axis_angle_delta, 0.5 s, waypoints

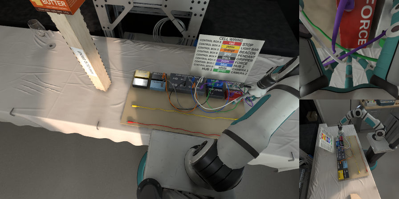R 561 -377 51, 0 3 -100, 59 -81 -2, 83, tips 0 -118 127, 112 -37 129, 4 10 143, -11 16 147, -12 -1 143. Base. Camera 6 194 870, 46 8 -88, 17 -99 0

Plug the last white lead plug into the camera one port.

position: 0.0 0.2 0.0; rotation: 0.28 0.82 -0.50 0.2; gripper: 8.8; thumb: 0.0 0.0 0.0; index: 0.0 0.0 0.0; middle: 0.7 0.8 0.1; ring: 0.2 -0.3 -0.1; little: -0.9 -0.4 0.1
base: 0.0 0.0 0.0
